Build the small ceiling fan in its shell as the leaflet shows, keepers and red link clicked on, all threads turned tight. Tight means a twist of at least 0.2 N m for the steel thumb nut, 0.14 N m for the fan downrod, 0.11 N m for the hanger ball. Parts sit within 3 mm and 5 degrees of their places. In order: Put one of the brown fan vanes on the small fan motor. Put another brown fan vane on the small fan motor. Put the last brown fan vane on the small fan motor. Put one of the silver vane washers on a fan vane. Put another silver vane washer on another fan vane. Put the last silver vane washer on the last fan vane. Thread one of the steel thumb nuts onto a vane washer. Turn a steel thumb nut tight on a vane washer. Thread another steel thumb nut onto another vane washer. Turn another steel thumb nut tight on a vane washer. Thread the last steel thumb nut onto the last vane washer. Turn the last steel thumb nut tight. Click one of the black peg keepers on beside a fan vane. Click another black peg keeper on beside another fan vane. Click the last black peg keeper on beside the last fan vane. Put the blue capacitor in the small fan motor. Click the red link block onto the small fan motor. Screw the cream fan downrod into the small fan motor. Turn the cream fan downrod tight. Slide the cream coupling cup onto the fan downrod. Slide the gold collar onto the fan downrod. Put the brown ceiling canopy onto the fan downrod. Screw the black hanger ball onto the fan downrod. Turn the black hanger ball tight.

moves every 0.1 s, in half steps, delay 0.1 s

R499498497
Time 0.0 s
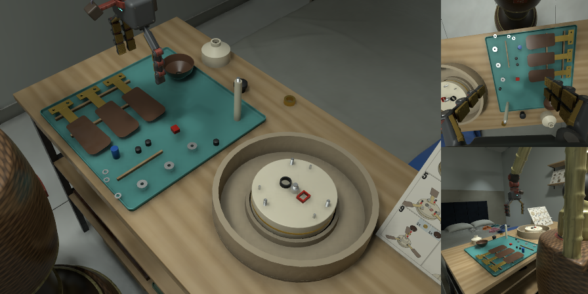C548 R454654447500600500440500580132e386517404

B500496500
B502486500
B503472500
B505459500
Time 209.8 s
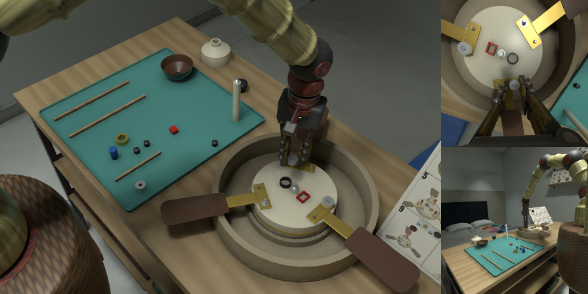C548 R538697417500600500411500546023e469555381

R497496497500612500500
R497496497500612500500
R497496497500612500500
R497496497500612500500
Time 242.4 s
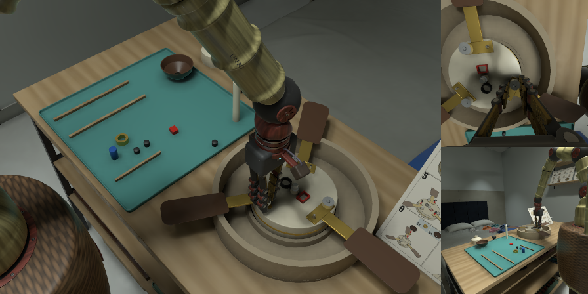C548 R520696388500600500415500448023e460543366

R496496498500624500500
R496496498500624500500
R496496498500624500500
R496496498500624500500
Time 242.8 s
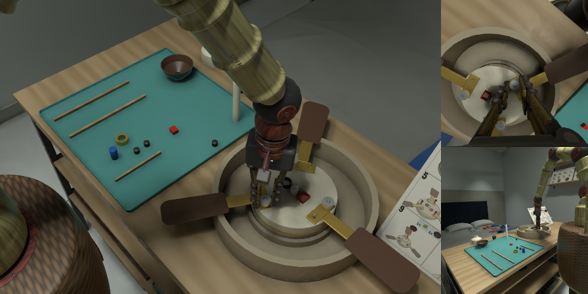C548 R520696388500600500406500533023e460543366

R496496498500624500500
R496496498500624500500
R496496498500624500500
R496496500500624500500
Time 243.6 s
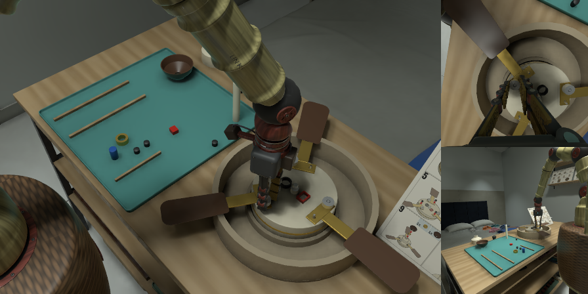C548 R520696388500600500551500586023e460543366

R497496501500624500500
R497496501501624498500
R497496501501624498500
R497496501500624500500
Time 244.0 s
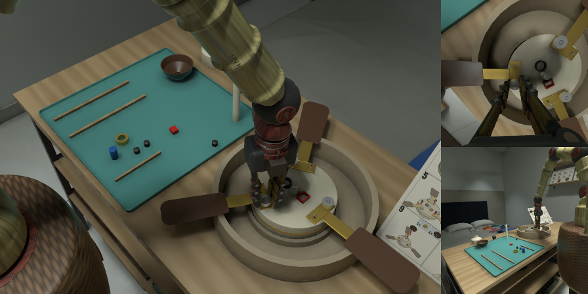C548 R519696388500600500599500515023e460543366

R497496501502624501500
R498496499502624501500
R498496499500598500500
R498496499500552500500
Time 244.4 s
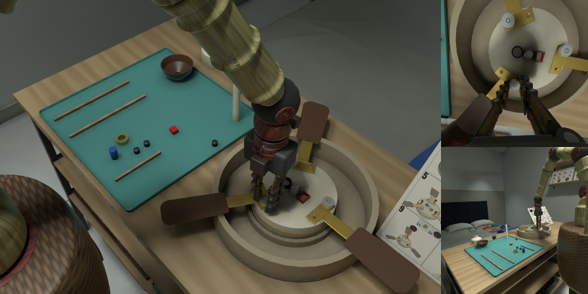C548 R519696388500600500574500433023e460543366

hold
hold
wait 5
R496494498500500500510
R496494498500500500509
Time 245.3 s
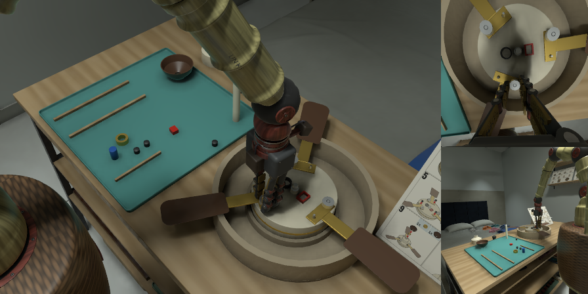C548 R519696388500600500557500418023e460543366

hold
hold
R498496499
hold
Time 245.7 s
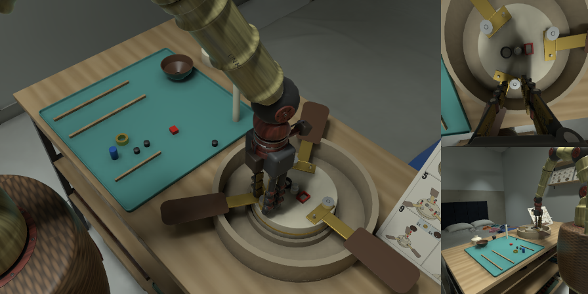C548 R519696388500600500557500418033e459542366

R500498500500474500500
R498498499500426500500
R498498499500390500500
R498496499500378500500
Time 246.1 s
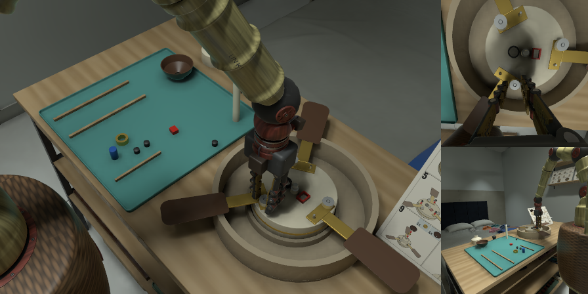C548 R519696388500600500581500441032e460543366

R498496499501376498500
R498496499501376498500
R497498497500376500500
R499496497498376499500
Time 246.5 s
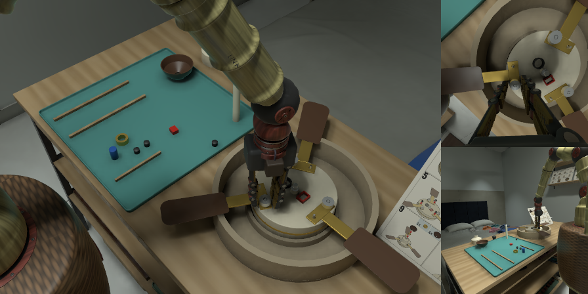C548 R519696388500600500597500525032e460542366

R499498497500376500500
R498496499500376500500
R498496499500376500500
R498496499500376500500
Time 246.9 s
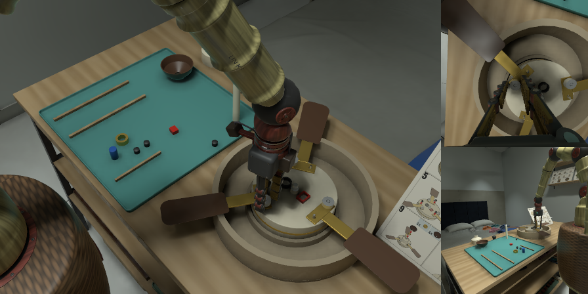C548 R519696388500600500542500591032e460543366

R498498499500376500500
R500498500499376497500
R500496500499376497500
R498496499500376500500
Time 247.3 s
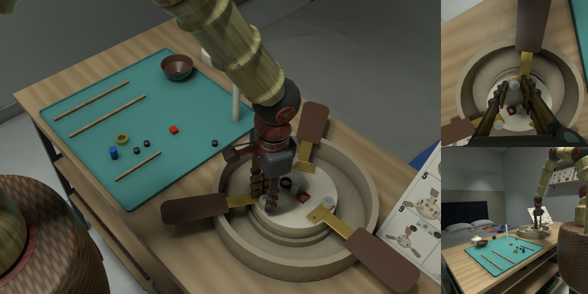C548 R520696388500600500456500590032e460543366

R498496499500376500500
R498498499500376500500
R498498499498376499500
R497496501498376499500
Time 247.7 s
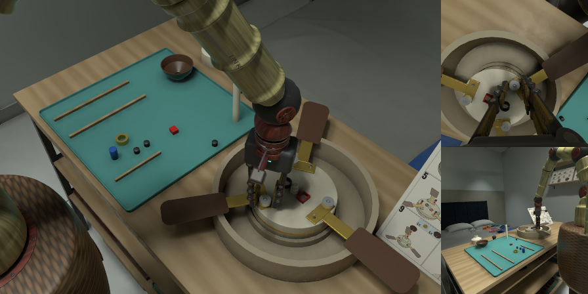C548 R520696388500600500403500522032e460543366

R497496501500378500500
R498496499500378500500
R498498499500376500500
R498496499501376498500
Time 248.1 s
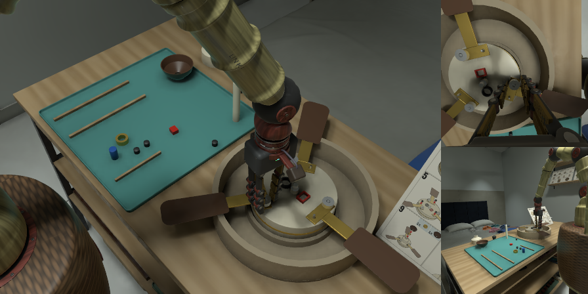C548 R520696388500600500421500439032e460543366

R497496501500376500500
R498496499500376500500
R498498499500402500500
R498498499500450500500
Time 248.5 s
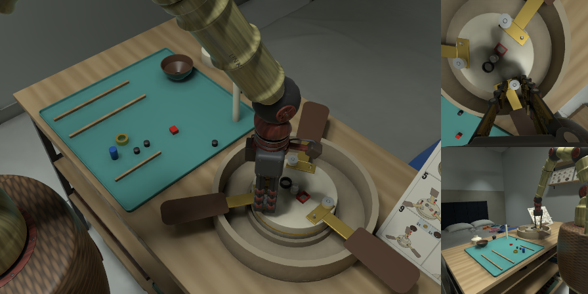C548 R520696388500600500496500400032e460543366

R496496498500486500500
R498496499
hold
R498498499501500498468
hold
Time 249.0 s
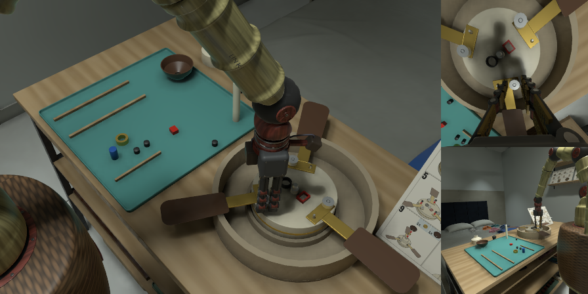C548 R520696388500600500508500400032e460543366

R498496499500500500500
hold
hold
hold
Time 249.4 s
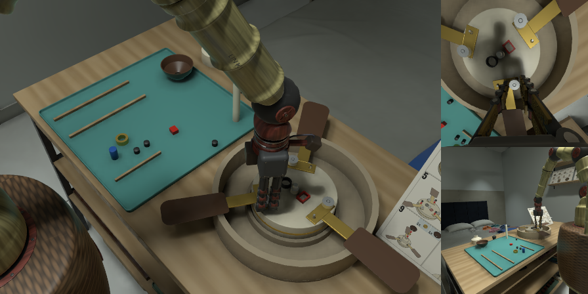C548 R520696388500600500509500400024e460543366

hold
hold
R498498499500526500500
R498498499500574500500
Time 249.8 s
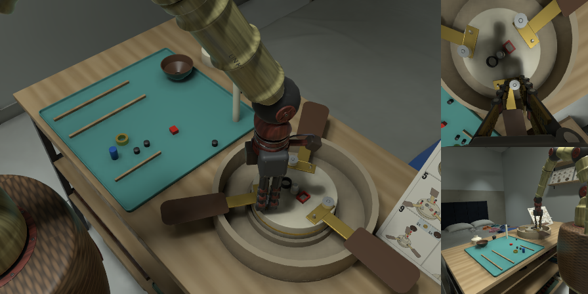C548 R520696388500600500508500400023e460543366

R498498499500610500500
R498498499500622500500
R498498499500624500500
R498498499500624500500
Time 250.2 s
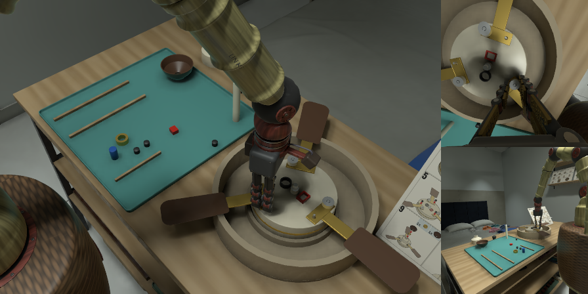C548 R520696388500600500445500416023e460543366

R497498497500624500500
R497498497502624501500
R497498497502624501500
R497498497500624500500
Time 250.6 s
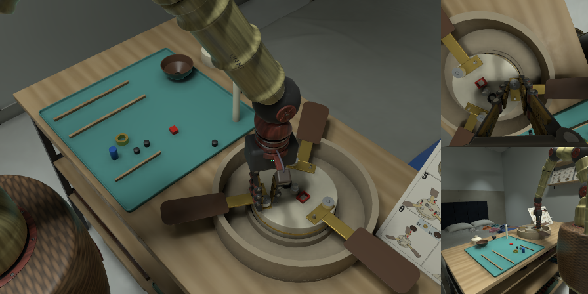C548 R520696388500600500401500489023e460543366

R496498498500624500500
R496498498500624500500
R496498498500624500500
R496498498502624501500
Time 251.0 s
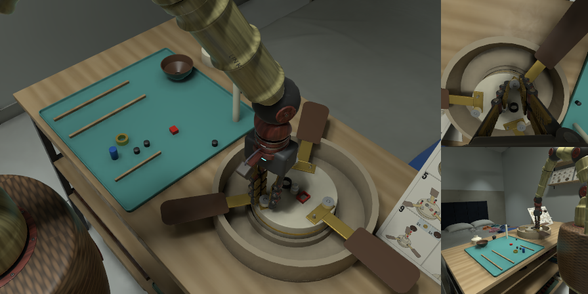C548 R520696388500600500429500570023e460543366

R496498498502624501500
R496498498502624501500
R496498498502624501500
R496498498502624501500
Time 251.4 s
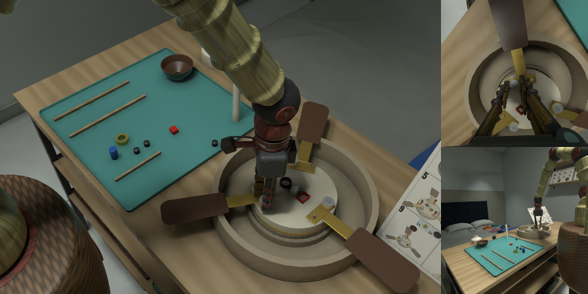C548 R520696388500600500509500600023e460543366

R496498500502624501500
R496498500500624500500
R496498500500624500500
R496498500502624501500
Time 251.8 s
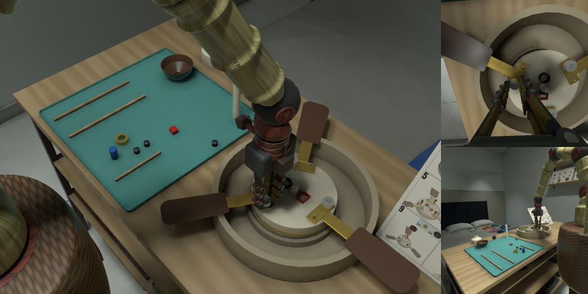C548 R520696388500600500583500556023e460543366

R496498500502624501500
R497498501500624500500
R497498501500624500500
R497498501500624500500
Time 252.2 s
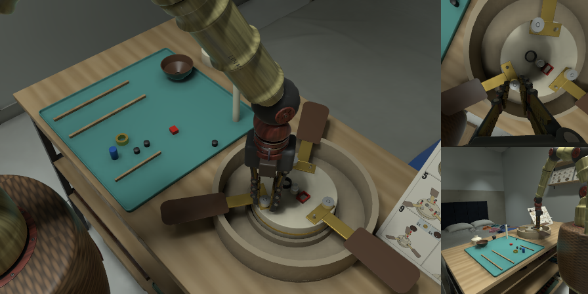C548 R519696388500600500596500471023e460543366

R498498499500598500500
R498498499500552500500
hold
hold
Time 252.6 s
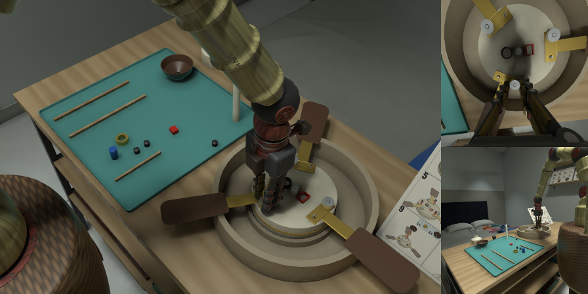C548 R519696388500600500558500418023e460543366

hold
R498498499500500500510
R498498499500500500509
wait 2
R498496499
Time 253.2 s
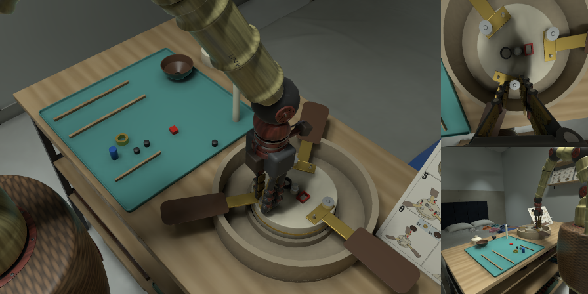C548 R519696388500600500557500418025e460543366

hold
R498496499500474500500
R498496499500430500500
R498496499500396500500
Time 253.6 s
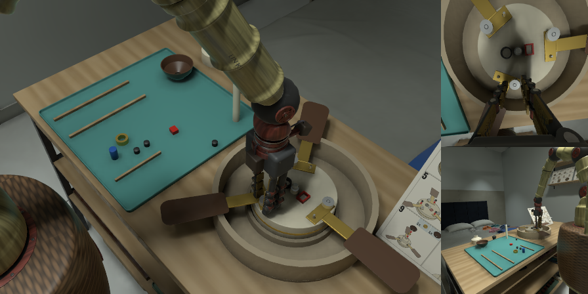C548 R519696388500600500562500421032e460543366

R498496499500384500500
R498498499500384500500
R498498499500384500500
R498496499500382500500
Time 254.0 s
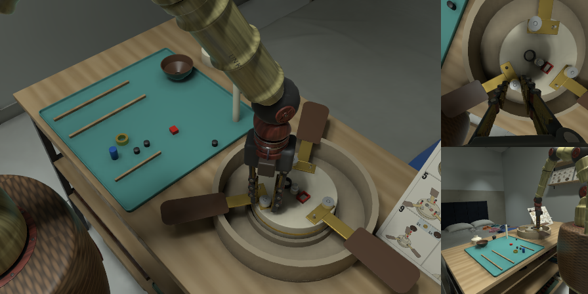C548 R519696388500600500599500487032e460543366

R496496498500382500500
R499496497500384500500
R499498497500384500500
R498498499500382500500
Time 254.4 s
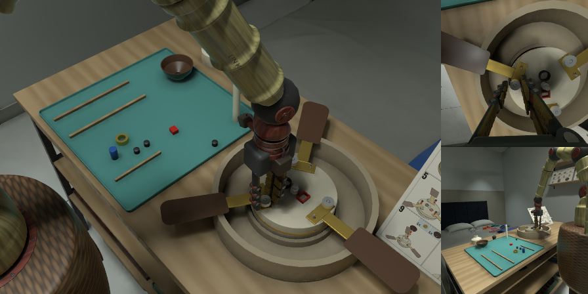C548 R519696388500600500576500565032e460543366

R498498499500382500500
R498496499500384500500
R500496500500384500500
R498496499500382500500
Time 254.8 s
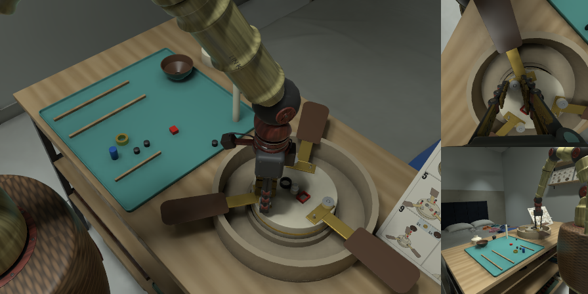C548 R519696388500600500502500600032e460543366

R498496499501382498500
R498496499501384498500
R498498499500384500500
R498498499498382499500
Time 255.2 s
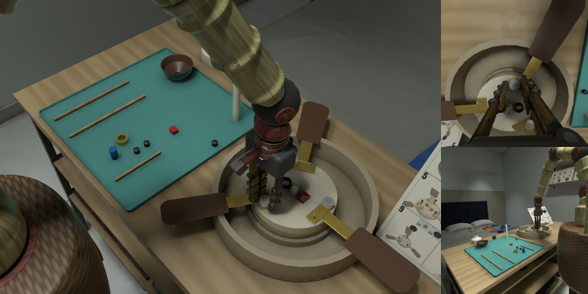C548 R520696388500600500427500569032e460543366

R500498500498382499500
R500496500500408500500
R498496499500452500500
hold
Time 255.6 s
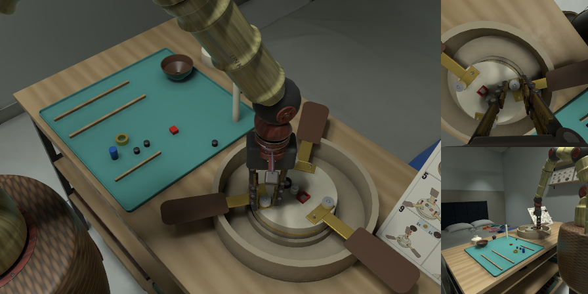C548 R520696388500600500400500497032e460543366

hold
hold
R498498499500500500468
hold
R498496499
